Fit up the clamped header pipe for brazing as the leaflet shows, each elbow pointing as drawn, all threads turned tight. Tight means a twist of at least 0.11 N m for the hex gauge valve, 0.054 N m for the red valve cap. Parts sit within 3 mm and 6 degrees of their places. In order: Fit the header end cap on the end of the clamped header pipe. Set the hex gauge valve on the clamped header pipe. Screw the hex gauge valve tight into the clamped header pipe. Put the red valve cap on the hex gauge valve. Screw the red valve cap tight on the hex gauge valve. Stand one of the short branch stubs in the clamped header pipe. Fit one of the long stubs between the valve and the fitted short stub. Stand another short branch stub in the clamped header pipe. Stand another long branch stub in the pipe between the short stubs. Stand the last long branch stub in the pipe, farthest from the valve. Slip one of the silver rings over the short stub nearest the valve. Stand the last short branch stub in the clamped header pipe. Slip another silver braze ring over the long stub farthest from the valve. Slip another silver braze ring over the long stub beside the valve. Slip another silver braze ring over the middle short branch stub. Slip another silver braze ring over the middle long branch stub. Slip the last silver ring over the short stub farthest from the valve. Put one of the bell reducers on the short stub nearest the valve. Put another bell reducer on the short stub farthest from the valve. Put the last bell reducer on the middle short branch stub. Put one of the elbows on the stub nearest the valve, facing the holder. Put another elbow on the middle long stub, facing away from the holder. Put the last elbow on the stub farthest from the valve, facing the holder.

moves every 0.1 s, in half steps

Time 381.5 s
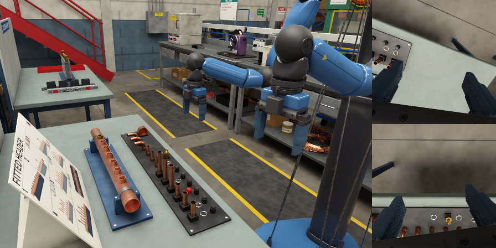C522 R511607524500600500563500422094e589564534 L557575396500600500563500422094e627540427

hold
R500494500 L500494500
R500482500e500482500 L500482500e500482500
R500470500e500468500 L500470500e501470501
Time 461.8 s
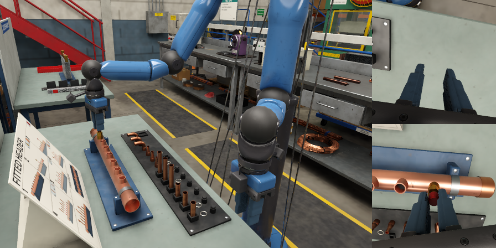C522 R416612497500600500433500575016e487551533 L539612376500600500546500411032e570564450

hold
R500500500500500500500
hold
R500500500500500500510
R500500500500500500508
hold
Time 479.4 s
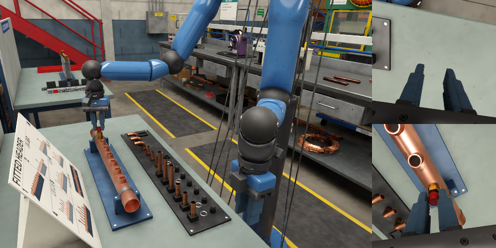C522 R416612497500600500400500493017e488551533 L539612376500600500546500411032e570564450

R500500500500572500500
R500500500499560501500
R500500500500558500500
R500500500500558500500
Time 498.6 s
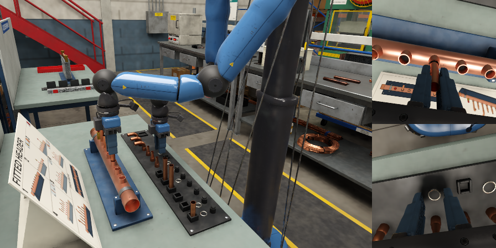C522 R476639505500600500547500412032e534564558 L443610447500600500547500412015e523550452

L500508500
L500510500
L500510500
L500510500
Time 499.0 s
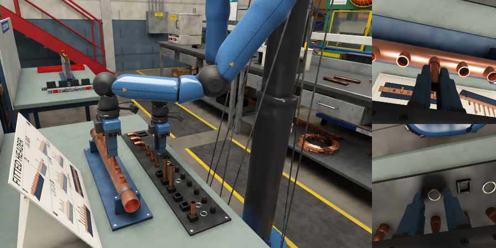C522 R476639505500600500547500412032e534564558 L443612447500600500547500412015e522550452

L500510500
L500510500
L500508500
L500504500
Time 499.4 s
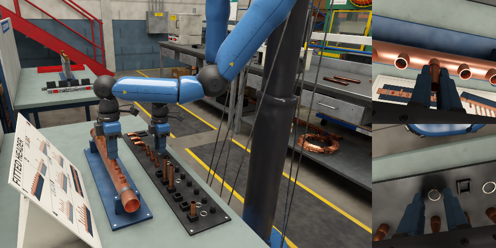C522 R476639505500600500547500412032e534564558 L443614447500600500547500412015e522550452

hold
L500500500
hold
L500500500500500500517
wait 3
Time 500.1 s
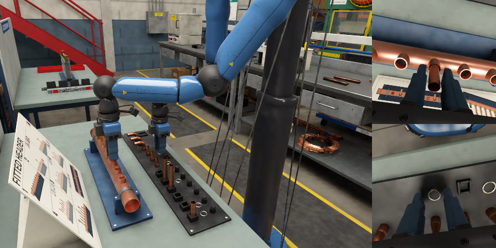C522 R476639505500600500547500412032e534564558 L443615447500600500547500412032e522550452

hold
hold
L507498504
L520496510
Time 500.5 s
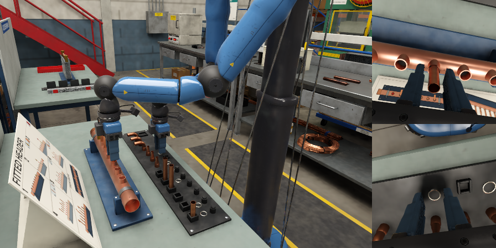C522 R476639505500600500547500412032e534564558 L444614447500600500547500412032e523550452

L542496519
L571494526
L593490524
L606490517
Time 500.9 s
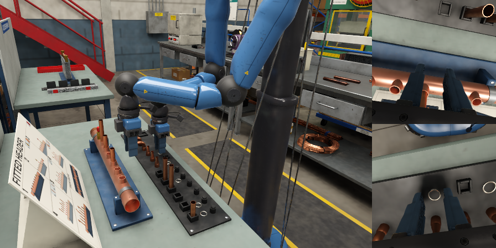C522 R476639505500600500547500412032e534564558 L460613452500600500547500412032e538558454

L609492506
L606496498501500499500
L595506493
L569522492
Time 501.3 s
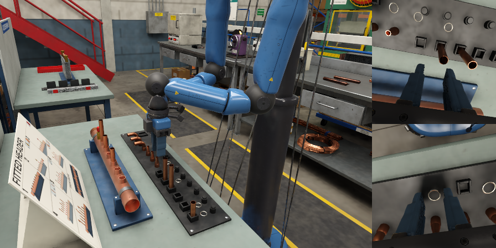C522 R476639505500600500547500412032e534564558 L482613452500600500547500412032e560564454

L542540495
L518558498
L503560500
L500546500
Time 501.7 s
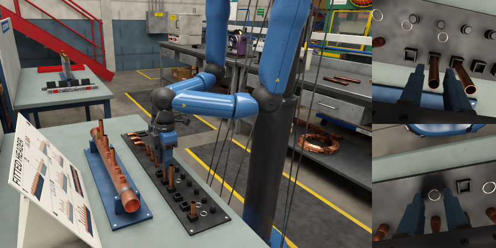C522 R476639505500600500547500412032e534564558 L486624451500600500547500412032e566564455

L500526500
L500512500
L500502500
hold
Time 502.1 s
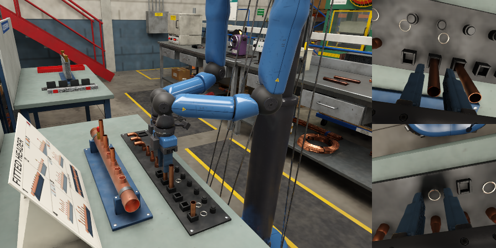C522 R476639505500600500547500412032e534564558 L486627451500600500547500412032e565564455

hold
L500500500500500500468
hold
hold
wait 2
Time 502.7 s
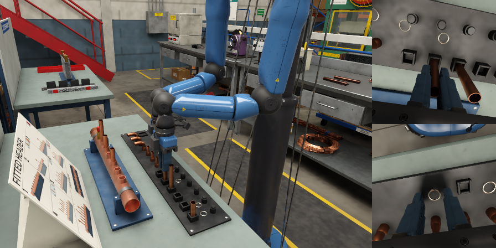C522 R476639505500600500547500412032e534564558 L486627451500600500547500412015e565564455

L500498500
L500492500
L500480500
L499468501
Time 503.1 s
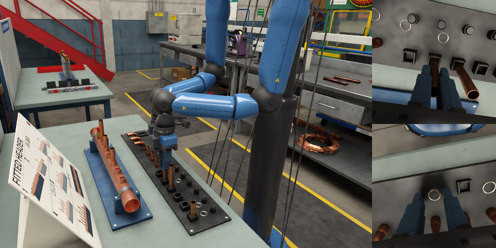C522 R476639505500600500547500412032e534564558 L486625451500600500547500412015e566564455

L497456500
L485450502
L456454507
L428460511
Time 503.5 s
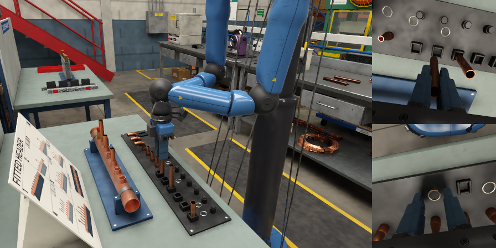C522 R476639505499600500547500412032e534564558 L481615452500600500547500412015e561564455

L413466514
L406468515
L406466515
L409466515
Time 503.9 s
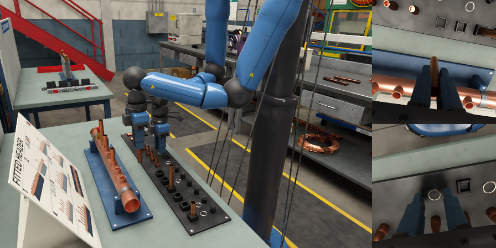C522 R476639505500600500547500412032e534564558 L461608455501600500547500412015e540559455

L409466515
L413468514
L424474513
L441484509
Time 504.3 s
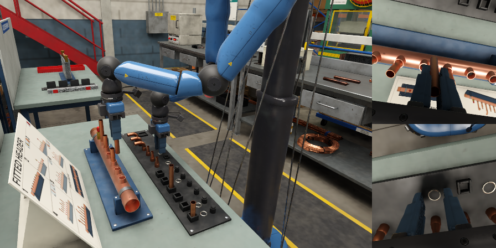C522 R476639505500600500547500412032e534564558 L442601458501600500547500412015e521549456

L463496505
L482504502
L493504502
hold
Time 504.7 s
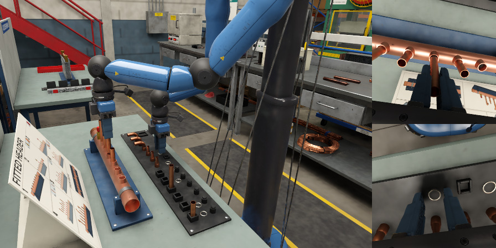C522 R476639505500600500547500412032e534564558 L436602459500600500547500412015e516545457

hold
hold
hold
L501504499
L501508499
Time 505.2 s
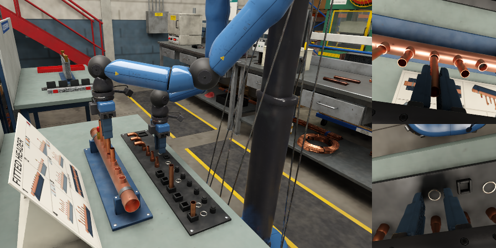C522 R476639505500600500547500412032e534564558 L436602459500600500547500412015e516545456

L501510499
L500510500500496500500
L500512500500484500500
L500510500500474500500
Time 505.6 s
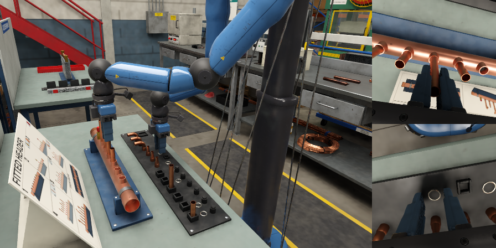C522 R476639505500600500547500412032e534564558 L436605459500600500552500414015e516545456

L500510500500470500500
L500510500500470500500
L500506500499480501500
hold
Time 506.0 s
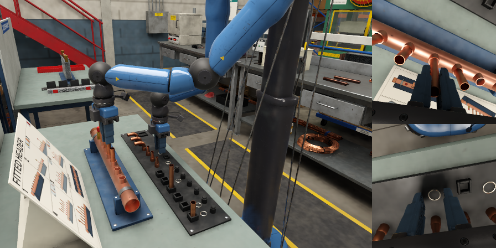C522 R476639505500600500547500412032e534564558 L436607459500600500568500427015e516545456

L500500500500500500500
hold
L500500500500500500517
hold
hold
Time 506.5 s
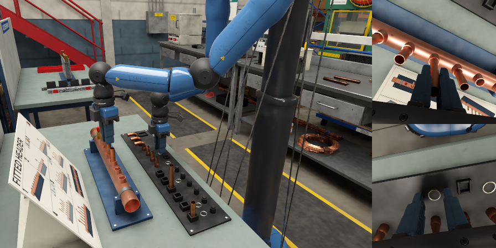C522 R476639505500600500547500412032e534564558 L436607459500600500568500427015e516545456

hold
hold
hold
L501498499
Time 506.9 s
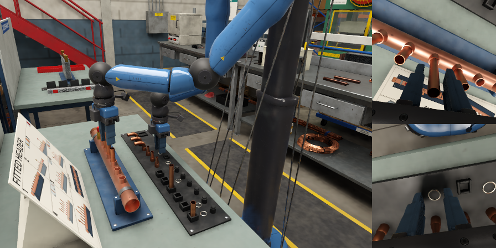C522 R476639505500600500547500412032e534564558 L436607459500600500568500427032e516545457

L503490503
L507482507
L525486520
L544494531
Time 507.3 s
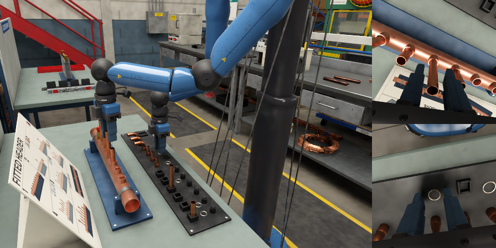C522 R476639505500600500547500412032e534564558 L439604461500600500568500427032e519547457

L564504522500504500500
L579510501500510500500
L590516481500512500500
L593516465500514500500
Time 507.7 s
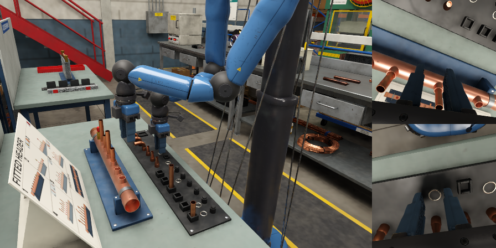C522 R476639505500600500547500412032e534564558 L453605463499600500564500423032e535557457

L591518455500514497500
L586518451500514497500
L585516450500514500500
L585516447500514500500
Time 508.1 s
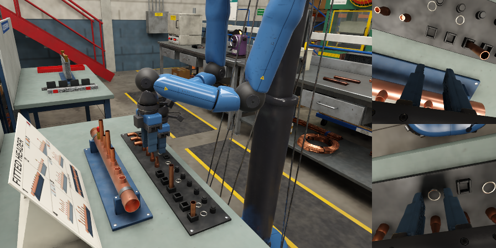C522 R476639505500600500547500412032e534564558 L475610451500600500555500416032e554563454

L578518449499512499500
L568520454499510499500
L549526466500508500500
L529534480
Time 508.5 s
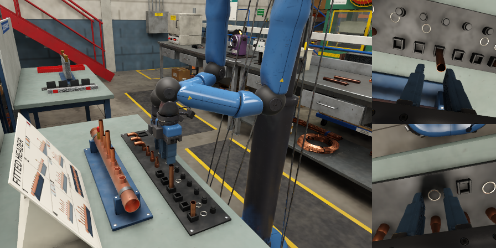C522 R476639505500600500547500412032e534564558 L490614441499600500547501412032e569564454

L514548491499502499500
L504558498
L500548500
L500530500
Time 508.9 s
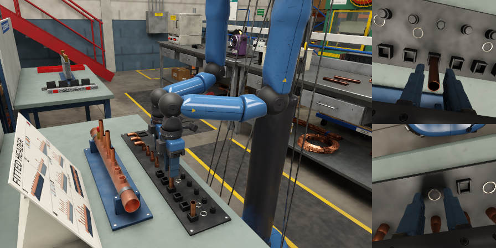C522 R476639505500600500547500412032e534564558 L492625440500600500547500412032e570564455

L500512500
hold
L500500500
hold
L500500500500500500468
hold
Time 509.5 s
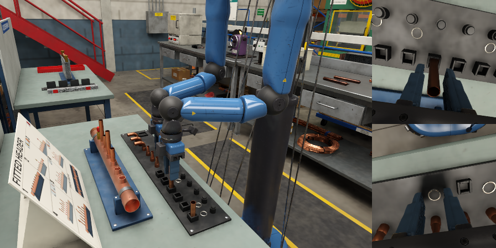C522 R476639505500600500547500412032e534564558 L492627440500600500547500412032e570564455

hold
hold
hold
hold
L500498500
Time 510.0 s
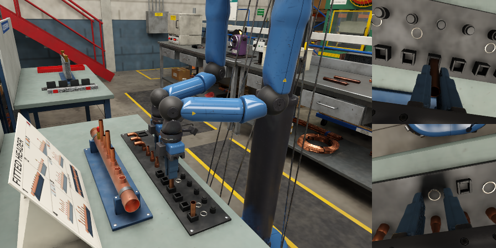C522 R476639505500600500547500412032e534564558 L492627440500600500547500412015e570564455

L500486500
L500470500
L497454500
L490444496
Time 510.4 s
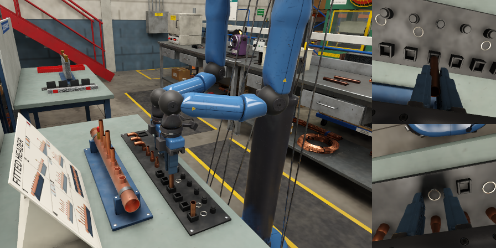C522 R476639505500600500547500412032e534564558 L491621440500600500547500412015e570564455

L466442484
L442446472
L426452463
L417460458
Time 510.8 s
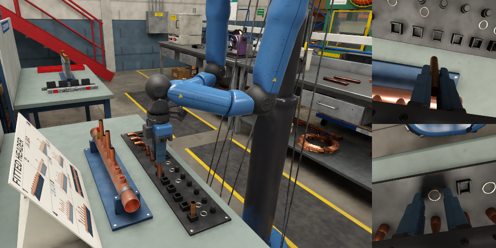C522 R476639505499600500547500412032e534564558 L483610436500600500547500412015e557563452

L415464460
L418464459
L427470465
L440478471
